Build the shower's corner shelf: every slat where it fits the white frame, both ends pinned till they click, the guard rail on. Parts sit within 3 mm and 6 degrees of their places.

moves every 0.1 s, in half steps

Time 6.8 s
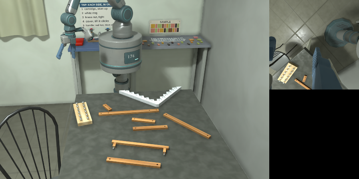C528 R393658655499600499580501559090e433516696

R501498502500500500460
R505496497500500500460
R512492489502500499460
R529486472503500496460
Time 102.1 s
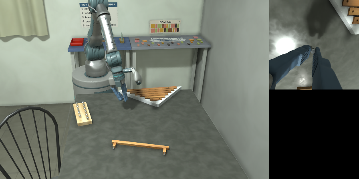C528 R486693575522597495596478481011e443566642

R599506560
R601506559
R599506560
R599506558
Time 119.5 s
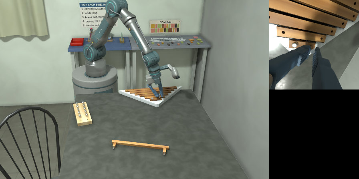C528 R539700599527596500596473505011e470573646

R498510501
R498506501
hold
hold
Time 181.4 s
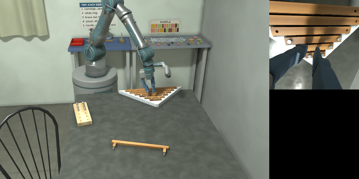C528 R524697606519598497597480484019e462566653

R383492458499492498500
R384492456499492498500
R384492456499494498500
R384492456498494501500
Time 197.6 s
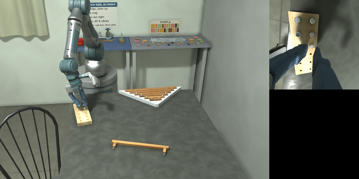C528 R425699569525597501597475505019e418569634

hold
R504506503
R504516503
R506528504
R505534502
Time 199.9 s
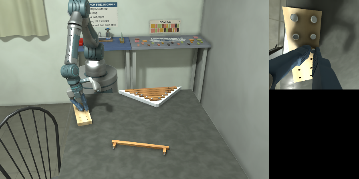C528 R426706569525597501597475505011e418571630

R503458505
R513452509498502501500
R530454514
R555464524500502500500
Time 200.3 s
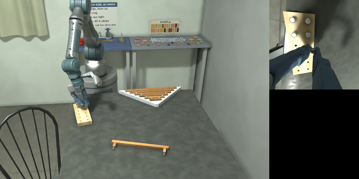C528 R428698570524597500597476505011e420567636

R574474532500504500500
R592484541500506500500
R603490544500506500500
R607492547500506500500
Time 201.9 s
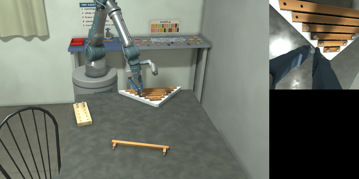C528 R510693604522598496597478488011e452562656

R608506546500506500500
R607504544502506499500
R607504544502506499500
R607504544502506499500
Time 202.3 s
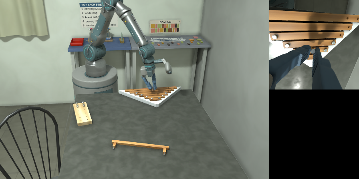C528 R532694613521598496596479484011e464566657

R606506545499506498500
R594504540499504498500
R580502534499504498500
R556500523
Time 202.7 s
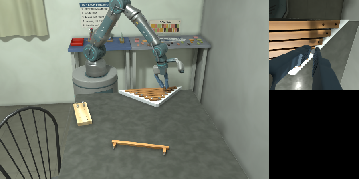C528 R551696621520598495596479481011e475571659

R535500516502502499500
R515498508
hold
hold
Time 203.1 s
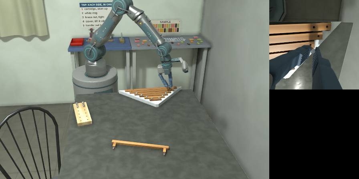C528 R556696623520598496596479480011e478572659

hold
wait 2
R495498498
hold
hold
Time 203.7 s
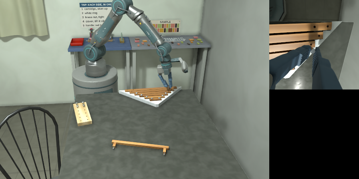C528 R556696623520598496596479480011e478572659

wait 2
R498502501498500496500
R500506500499500494500
R500508500500500491500
R500508500500500491500
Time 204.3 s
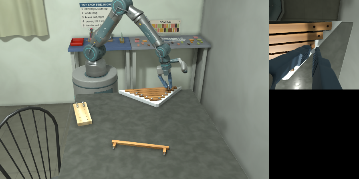C528 R556697623524597495595476480011e477572659

R498510501500500491500
R498510501
R499508498500500496500
R497508499
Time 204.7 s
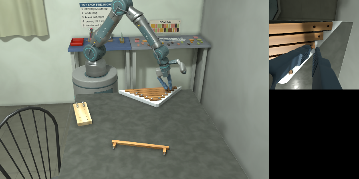C528 R557700623528596495594472480011e478573658

R498510501
R498510501
R498506501
hold
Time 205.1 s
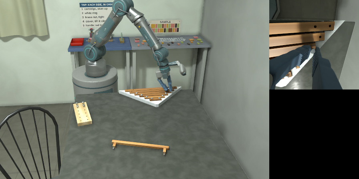C528 R557702623528596495594471480011e479574658

hold
hold
R498504501
R498510501
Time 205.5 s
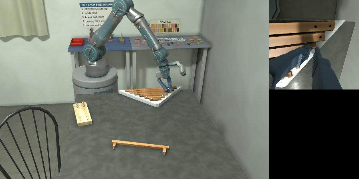C528 R557703623528596495594471480011e479574658

R496512502
R496512502
hold
R496502502501500502510
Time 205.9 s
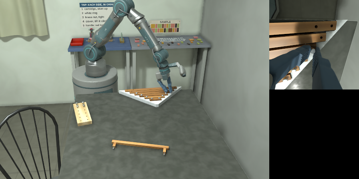C528 R557705623529596495594471480011e480574657

R495502503501500502508
hold
hold
hold
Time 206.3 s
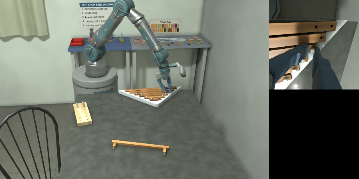C528 R557705623528596495594472480018e480575657

hold
R496486500499500503500
R496472500500500504500
R496464502501500506500
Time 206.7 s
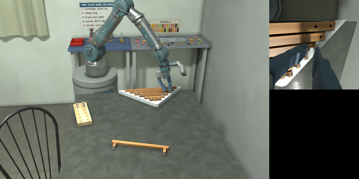C528 R556702623526597495594474480019e479574658

R495470503502500508500
R492478502500500509500
R486484503500500509500
R485494505499500507500
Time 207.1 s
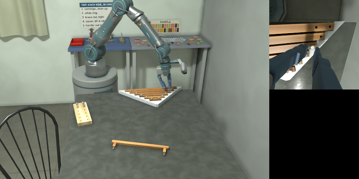C528 R554698623520598496596480479019e478573659

R487502505501500506500
R491510504
R496514500
R500516500
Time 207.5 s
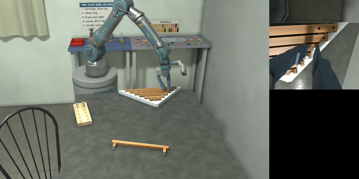C528 R553701624517598496596482479019e479573659

R502516499
R500516500
R498520501
R496518502
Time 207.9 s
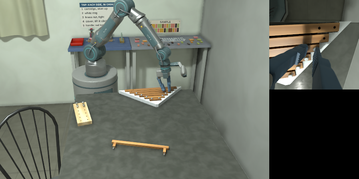C528 R554703623518598496596482479019e481575658

R495512503
R495514503
hold
hold
R494506501
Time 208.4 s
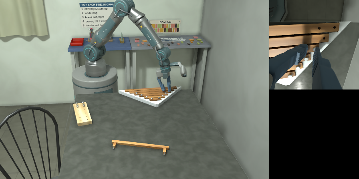C528 R554703623518598496596481479019e481575658

R489496501
R476484496498496501500
R456472488498492501500
R433468478499486498500
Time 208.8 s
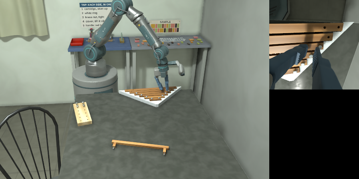C528 R549700622518598496597482483019e477572658

R413474470499482498500
R397482464499478498500
R390488464500476500500
R385492462500476500500
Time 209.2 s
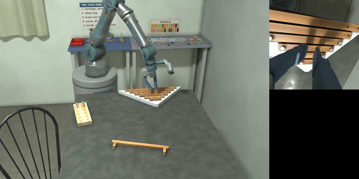C528 R528697615520598499598480498019e465566657

R385492462500476500500
R385492462500476500500
R386492461500474500500
R386492461500474500500
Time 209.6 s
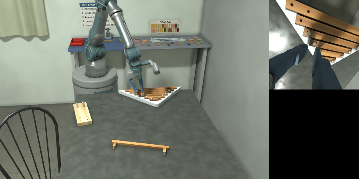C528 R506696607521598502597479515019e453563655

R385492462500476500500
R385494462500476500500
R385496462500476500500
R386500461500476500500
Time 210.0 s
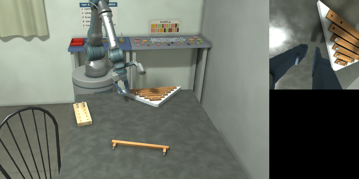C528 R483695599522597506592478531019e443561653

R386502461501476502500
R385504459501476502500
R385504459501476502500
R385504462500476500500
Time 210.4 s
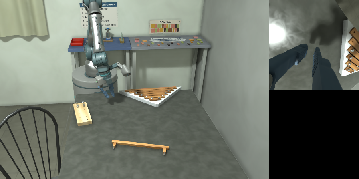C528 R463696592521597509587477544019e435562648

R385506462500474500500
R385504462501474502500
R385506462501474502500
R386504461501476502500
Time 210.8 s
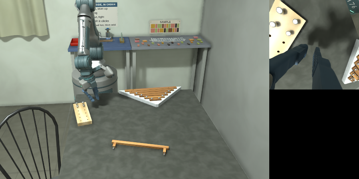C528 R437697584520597513576476560019e426565641

R386506461501476502500
R397504464501478502500
R410504469501480502500
R436502479501486502500
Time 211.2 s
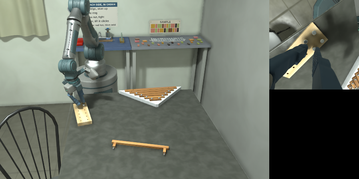C528 R417698577518597517566475571019e417569634

R457500486499492503500
R482498496499496503500
R495498498
hold
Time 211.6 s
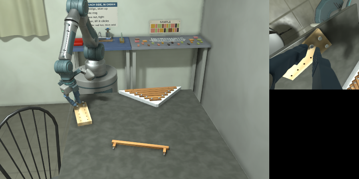C528 R414699576517597517565476572019e415570632

hold
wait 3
R504498503
R504498504
hold
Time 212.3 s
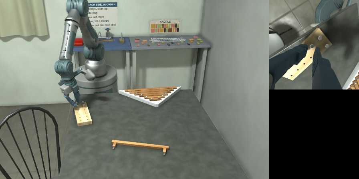C528 R414699576517597517565476572019e416570632

hold
hold
R502506504
R502516504
R503530505
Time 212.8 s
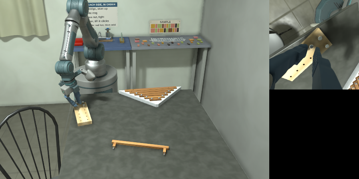C528 R414700576517597517565476572019e415571631

R503536505
R503530505
R499516503
hold
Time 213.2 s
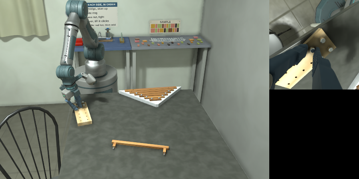C528 R415706576517597517565476572019e415573628

hold
R501498502
R501498502500500500481
hold
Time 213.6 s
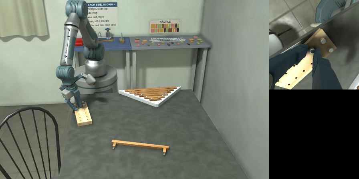C528 R414707576517597517565476572019e415573628

R501498502
hold
hold
hold
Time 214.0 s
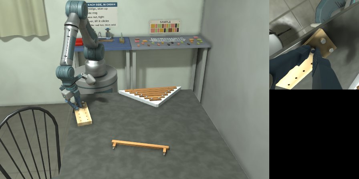C528 R414707576517597517565476572011e415573627

hold
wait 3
R501492502
R501484502
R501470502
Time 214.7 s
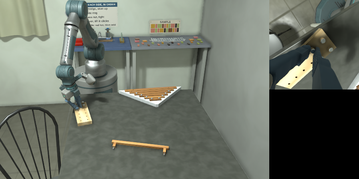C528 R414706576517597517565476572011e415573628

R502458504
R513452509
R528454520500498500500
R550462533500494500500
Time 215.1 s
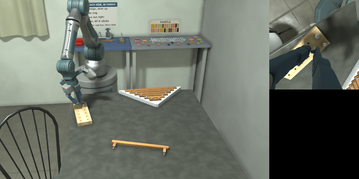C528 R417698578516597517565476572011e417569634

R569472544500492500500
R587482553498492501500
R595488560498492501500
R599490562500492500500
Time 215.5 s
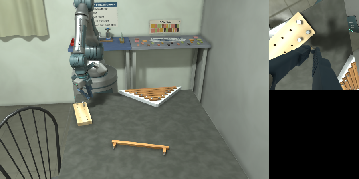C528 R433694587514598517561478576011e425563643

R600490561500490500500
R599492560499490498500
R600494561499490498500
R600498561499492498500
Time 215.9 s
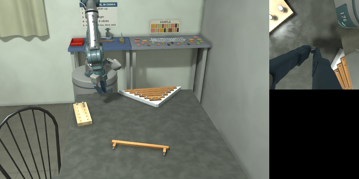C528 R453693599512598517556479580011e432560651

R600502561499492498500
R600506561499492498500
R600508561499490498500
R600508561499490498500
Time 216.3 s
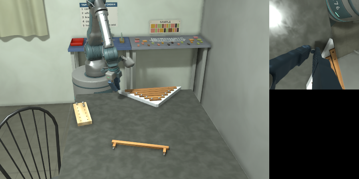C528 R473694611511598517551480584011e439559657

R599508560499492498500
R590508553499494498500
R577506546501494497500
R555504533501494497500
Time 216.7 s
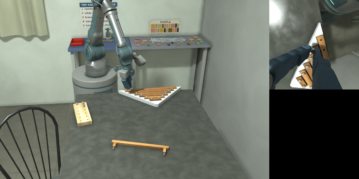C528 R489696621509598516547481586011e447560659

R535502520
R516500510
hold
hold
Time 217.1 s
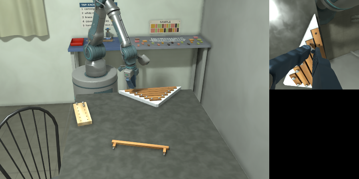C528 R496696624510598517545480587011e449560659

hold
hold
hold
R497498499
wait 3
R496500502
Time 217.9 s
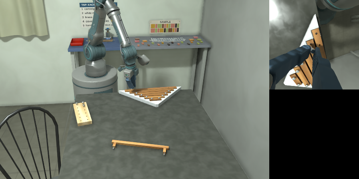C528 R496696624510598517545480587011e449560659

R497504504502500499500
R499508503504500500500
R499510503504500500500
R499510503504500500500
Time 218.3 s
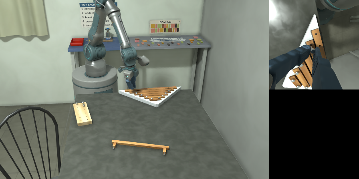C528 R495698624510598519545479587011e450561657

R499510503504500498500
R499510503
R498510501
R498510501
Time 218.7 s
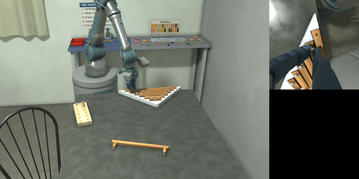C528 R496700625511597521544476586011e452562655

R498510501
R498508501
R498504501
hold
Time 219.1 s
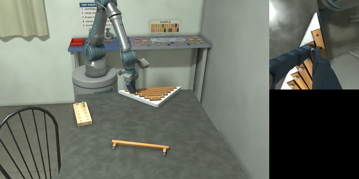C528 R495702625511597521544477587011e453563654

hold
hold
R499504503
R499508503
R498512501
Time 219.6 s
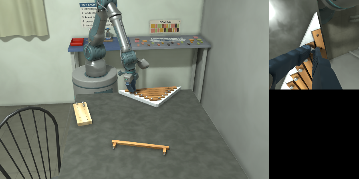C528 R496703625511597521544477587011e453563653

R496510500
R496506500
R496500502500500500510
R496500502500500500508
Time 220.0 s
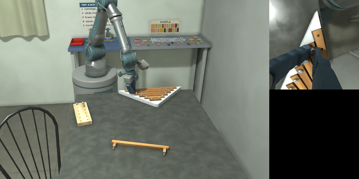C528 R496705625511597521544476587011e454564652

hold
hold
hold
hold
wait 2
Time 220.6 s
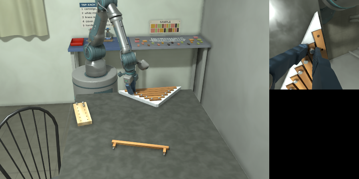C528 R495705625511597521544476587019e454564652

R498486501498500501500
R498472501496500502500
R498466501494500501500
R496470497494500501500
